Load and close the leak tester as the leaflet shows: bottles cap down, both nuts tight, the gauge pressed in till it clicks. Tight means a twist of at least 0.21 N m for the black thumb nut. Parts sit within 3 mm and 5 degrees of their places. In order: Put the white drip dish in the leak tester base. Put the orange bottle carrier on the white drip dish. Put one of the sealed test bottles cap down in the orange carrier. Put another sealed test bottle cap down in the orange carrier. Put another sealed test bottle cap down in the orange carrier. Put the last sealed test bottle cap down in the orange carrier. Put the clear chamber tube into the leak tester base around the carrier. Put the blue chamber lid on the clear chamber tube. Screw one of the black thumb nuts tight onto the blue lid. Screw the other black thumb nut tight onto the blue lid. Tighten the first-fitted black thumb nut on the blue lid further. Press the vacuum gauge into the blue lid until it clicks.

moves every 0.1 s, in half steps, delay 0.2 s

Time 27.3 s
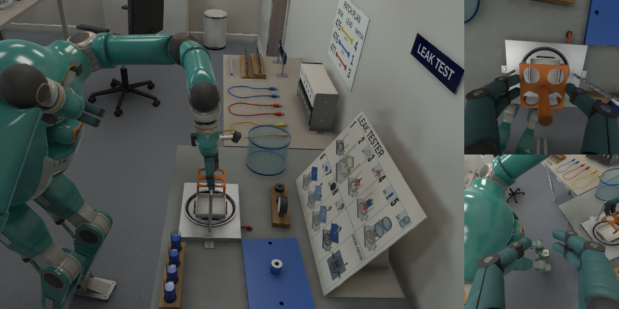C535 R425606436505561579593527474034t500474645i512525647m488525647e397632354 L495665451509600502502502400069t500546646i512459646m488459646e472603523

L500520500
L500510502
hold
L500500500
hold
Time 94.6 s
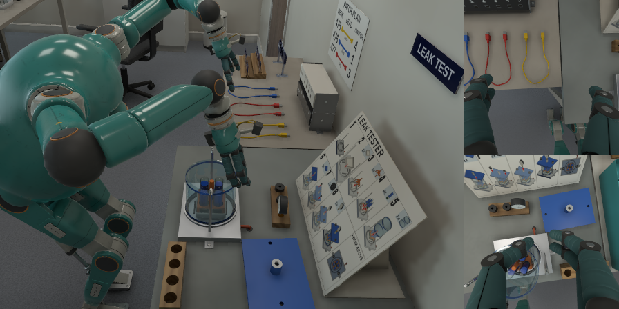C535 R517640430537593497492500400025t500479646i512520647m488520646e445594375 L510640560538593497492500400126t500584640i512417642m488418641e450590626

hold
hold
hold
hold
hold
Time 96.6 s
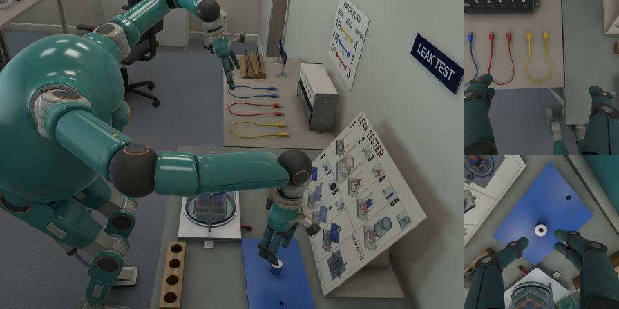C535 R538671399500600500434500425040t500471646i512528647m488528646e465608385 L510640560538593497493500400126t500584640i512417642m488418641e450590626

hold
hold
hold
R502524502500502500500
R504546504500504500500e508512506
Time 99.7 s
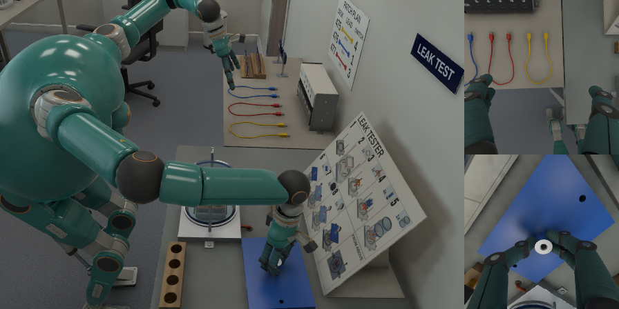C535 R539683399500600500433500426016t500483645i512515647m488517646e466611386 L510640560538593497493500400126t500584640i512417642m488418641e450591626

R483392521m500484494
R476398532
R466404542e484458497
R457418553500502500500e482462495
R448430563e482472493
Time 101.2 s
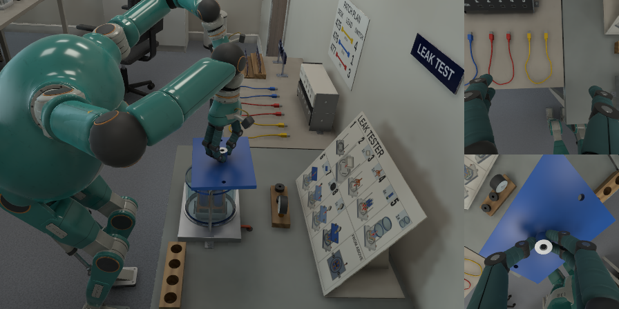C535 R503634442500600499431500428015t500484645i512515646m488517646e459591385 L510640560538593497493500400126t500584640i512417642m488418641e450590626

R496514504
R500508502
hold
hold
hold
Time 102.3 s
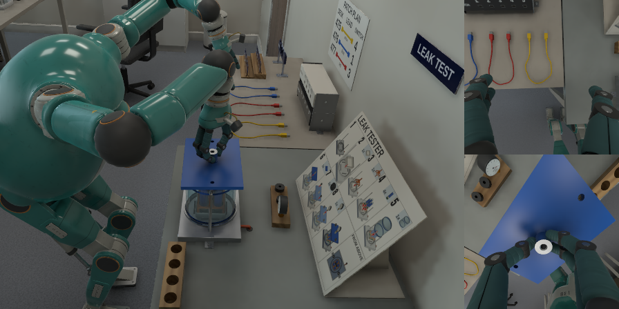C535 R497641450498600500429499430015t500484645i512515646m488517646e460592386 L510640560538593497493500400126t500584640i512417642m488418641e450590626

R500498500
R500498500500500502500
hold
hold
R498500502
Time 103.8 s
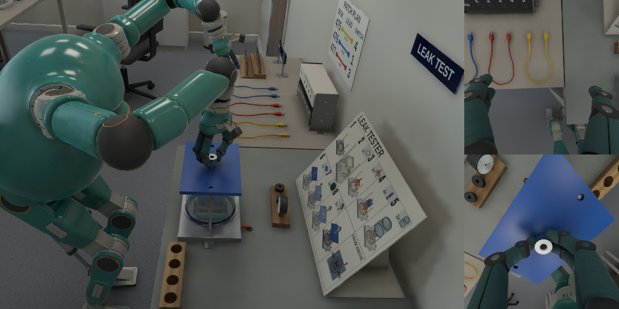C535 R497645450496600501428497431015t500484645i512515647m488517646e461593386 L510640560538593497493500400126t500584640i512417642m488418641e450590626

R500508500
R500508500
R498508500
R500506500
R500506500
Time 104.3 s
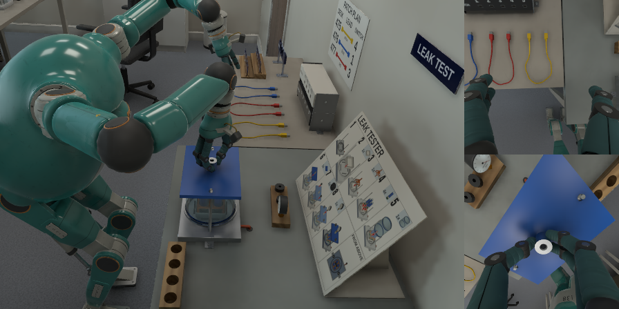C535 R497648449496600500428497431015t500484645i512515647m488517646e461594385 L510640560538593497493500400126t500584640i512417642m488418641e450590626

R500508500
R500508500
R498504500
R500498500
hold
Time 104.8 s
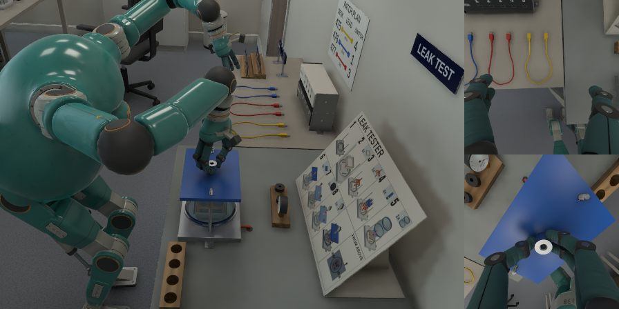C535 R497650450496600501428498431015t500484645i512514647m488517646e461595385 L510640560538593497493500400126t500584640i512417642m488418641e450590626

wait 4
Rt500518492i500485494m500484493
R500500500t500509496i500493497m500492497
Rt500499500i500501500m500501500
Rt500499500i500502500m500502500
Rt500498500i500503500m500503500
Rt500497500i500503500m500503500
Rt500491500i500511500m500509500
Rm500507500
Ri500507500m500504500
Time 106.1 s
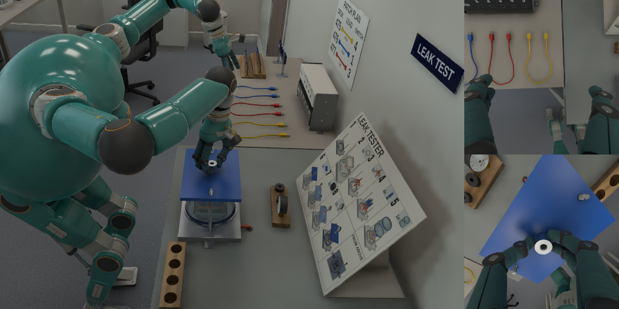C535 R497650449496600501428497431021t500481645i512517647m488520646e461595385 L510640560538593497493500400126t500584640i512417642m488418641e450590626

Rm500501500
Rt500499500
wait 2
R500486500
R500462500
R510450503500494496500
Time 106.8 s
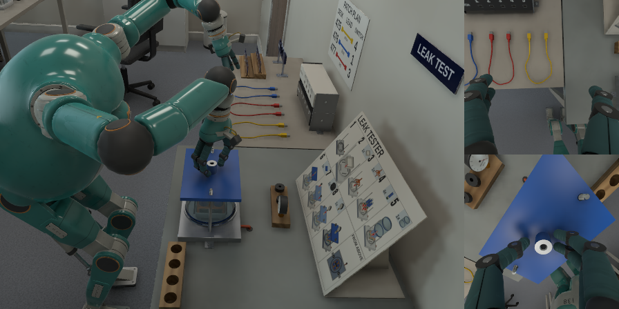C535 R497650449496600500428497431037t500472645i512527647m488527646e461595385 L510640560538593497493500400126t500584640i512417642m488418641e450590626

R523456511500484492500
R541472520499470486500
R562488526499458478500
R570500532498448470500
R570508532496442466500e517506515
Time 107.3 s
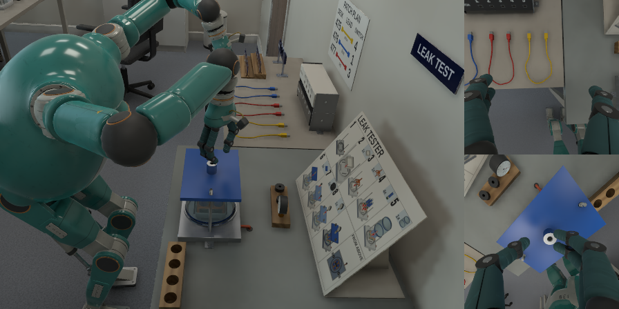C535 R502640452502600500437501423038t500472645i512527647m488527646e463592388 L510640560538593497493500400126t500584640i512417642m488418641e450590626

R568514530492438468500e517508515
R566518530488436475500e523514521
R568522530485436487500e530516528
R568526530482434499500e539514544
R566534528483434509500
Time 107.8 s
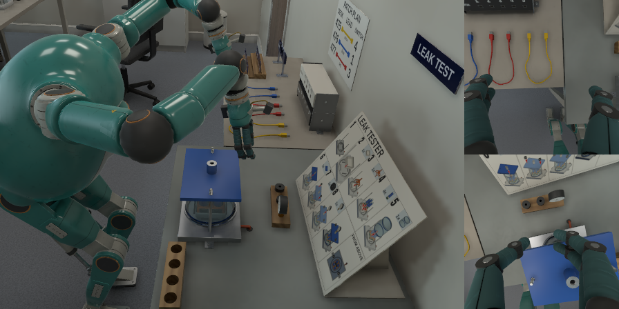C535 R522642460528596503488507401038t500472645i512527647m488527646e469595393 L510640560538592497493500400126t500584640i512417642m488418641e450590626

R564540526483436519500
R562554524484440527500
R560572524486440529500
R547582521491450525500
R531580512497466514500
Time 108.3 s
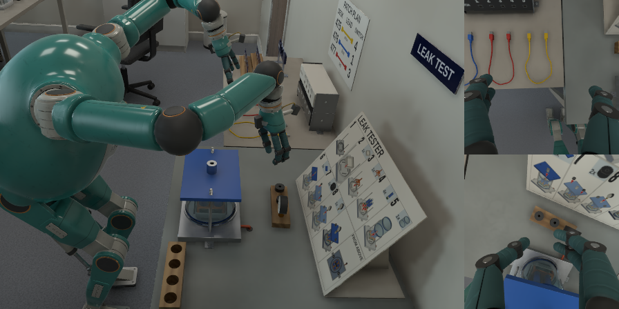C535 R540653468514599502547495412038t500472645i512527647m488527646e482601410 L510640560538593497493500400126t500584640i512417642m488418641e450590626

R514562503498480506500
R506536500498490502500
R502514500
R500508500
R500504500
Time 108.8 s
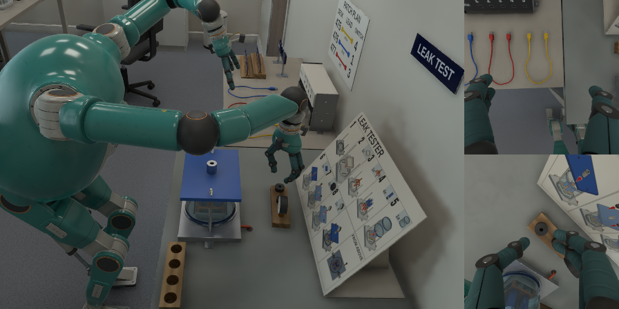C535 R547670471500600500571500430038t500472645i512527647m488527646e489611424 L510640560538593497493500400126t500584640i512417642m488418641e450590626

hold
hold
R500520502500498500500
R500540504
R500546504
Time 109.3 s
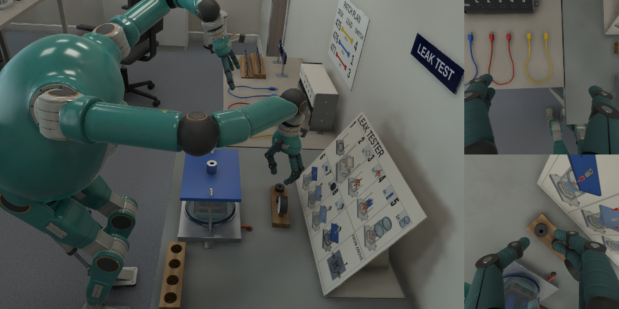C535 R547672471500600500571500430038t500472645i512527647m488527646e489612424 L510640560538593497493500400126t500584640i512417642m488418641e450590626

R502538502
R500528500
R500518500
R500512500
R500506500
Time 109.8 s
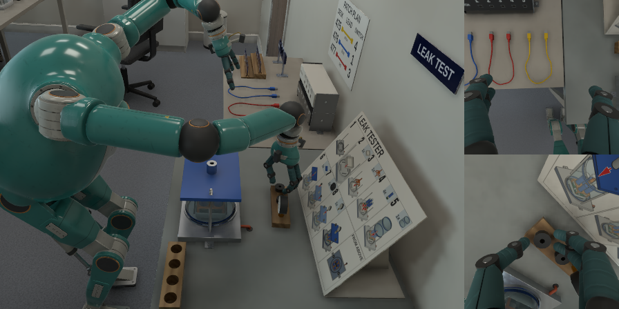C535 R547682472500600500572500430038t500472645i512527647m488527646e489617425 L510640560538593497493500400126t500584640i512417642m488418641e450590626

R500502500
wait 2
Rt500505500i500494499m500495500
hold
Ri500494500
Rt500505500i500495500m500495500
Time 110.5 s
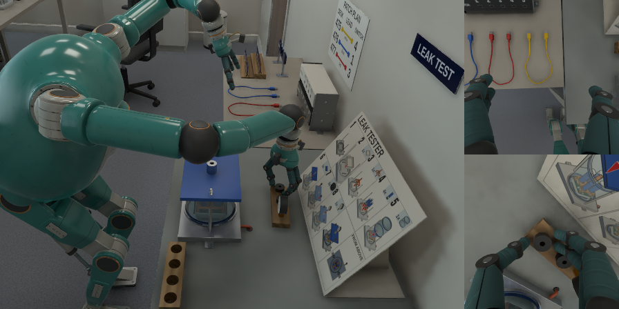C535 R547683472500600500572500430036t500473645i512526647m488526646e489618425 L510640560538593497493500400126t500584640i512417642m488418641e450590626

Ri500496500
Rt500504500i500495500m500496500
Rt500499500i500498500m500501500
Rt500506498i500496499m500496499
Rt500512495i500492497m500491497
Rt500517494i500488496m500488496
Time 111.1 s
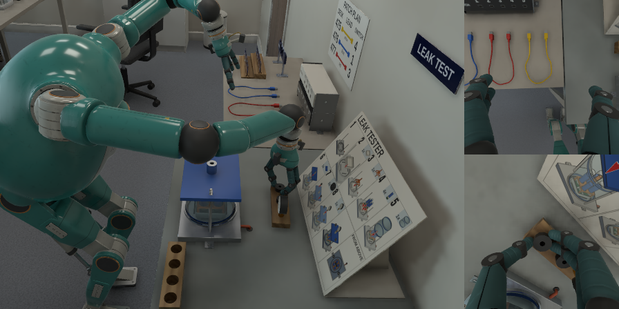C535 R547683472500600500572500430023t500479646i512519647m488520647e489618425 L510640560538593497493500400126t500584640i512417642m488418641e450590626

R500486500500498502500i500488495m500488496
R498462498500496502500m500488496
R489434491500490500500
R479412481500480500500
R464400468500470500500i500488496
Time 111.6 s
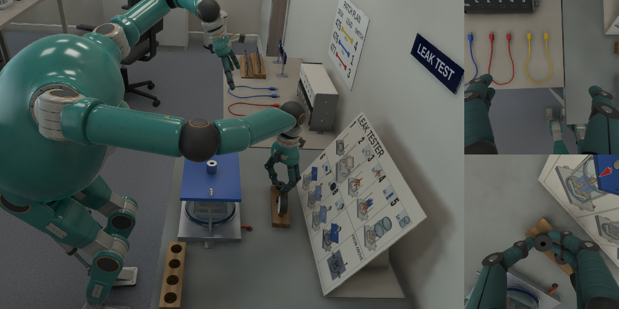C535 R547679472500600500573500431020t500481645i512518646m488519646e489616425 L510640560538593497493500400126t500584640i512417642m488418641e450590626

R449404455500460500500
R438416444500450502500
R430424438500442502500
R424432432500436502500
R420440431500434502500e437468420
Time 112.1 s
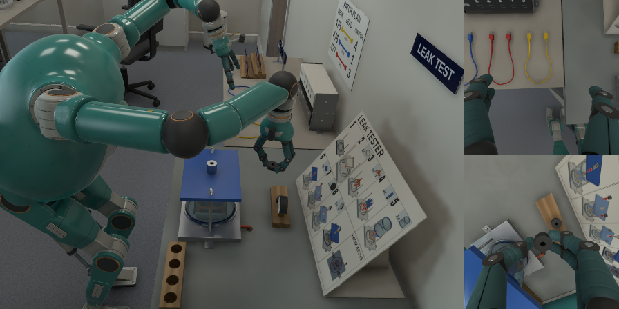C535 R536655462501600500591499458020t500481645i512518646m488519646e482604409 L510640560538593497493500400126t500584640i512417642m488418641e450590626

R418446429500434502500e431470424
R417452427500436502500
R417458427500442502500
R415464427500448502500
R428480438500458502500
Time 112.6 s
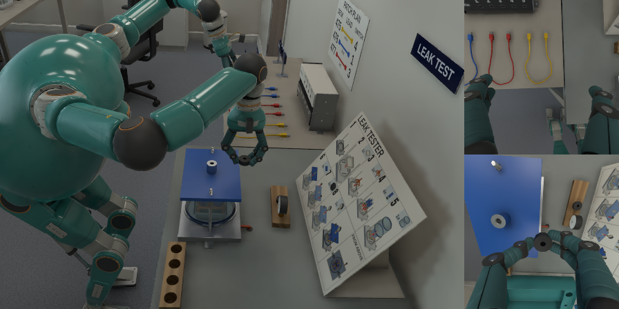C535 R516640445502600501599498512020t500481645i512518646m488519646e464596388 L510640560538592497493500400126t500584640i512417642m488418641e449590626

R445500453498472502500
R468514472498484502500
R487516489500494502500
R498512496
R500508498
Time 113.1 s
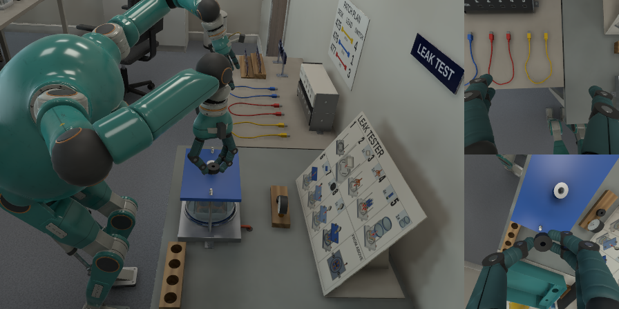C535 R497635428501600500587499550020t500481645i512518646m488519646e446594375 L510640560538593497493500400126t500584640i512417642m488418641e449590626

R500506500
hold
hold
hold
hold
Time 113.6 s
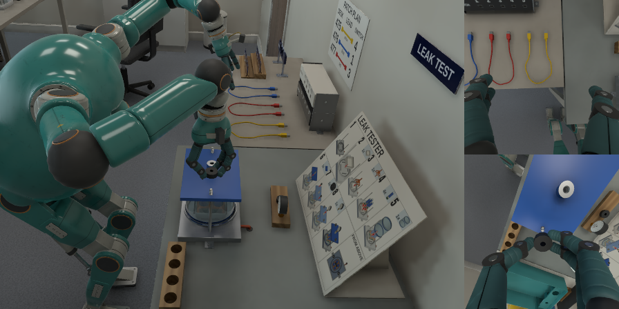C535 R496637427501600501586499550020t500481645i512518646m488519646e445595375 L510640560538593497493500400126t500584640i512417642m488418641e450590626

R500506502
R500510502
R500512502
R500510500
R500510500
R500512500
R500512500
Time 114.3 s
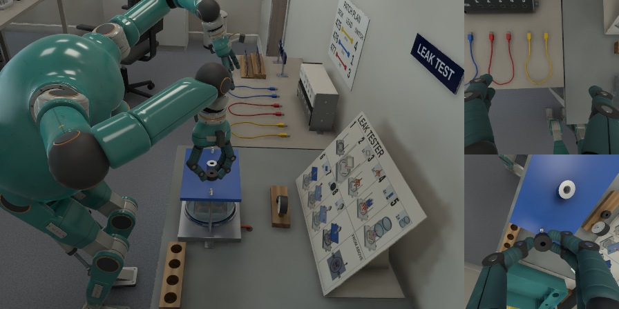C535 R496640428501600501586499550020t500481645i512518646m488519646e445595375 L510640560538593497493500400126t500584640i512417642m488418641e450590626

R500510500
R500510500
R500510500
R500512500
R500512500
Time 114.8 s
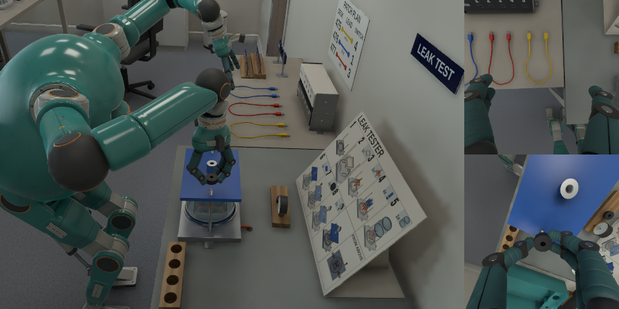C535 R496643428501600501586499550020t500481645i512518646m488519646e445596374 L510640560538593497493500400126t500584640i512417642m488418641e450590626

R500510500
R498510500
R498512500
R500510500
R502510500
